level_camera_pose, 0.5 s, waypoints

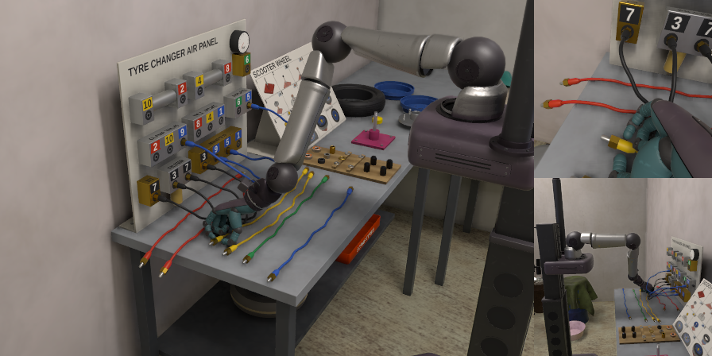R -118 819 1274, -29 88 -38, -79 0 61, 11, tips 18 28 106, 17 65 108, 6 43 74, -10 40 66, -21 39 60. Base. Camera 1616, 0 45 89, 100 -1 0
R471705568471588462421500561011t500500500i500500500m500500500r500500500l500500500 B500500500

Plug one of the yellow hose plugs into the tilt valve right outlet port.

R470705569472588462420500561002t500505500i501491500
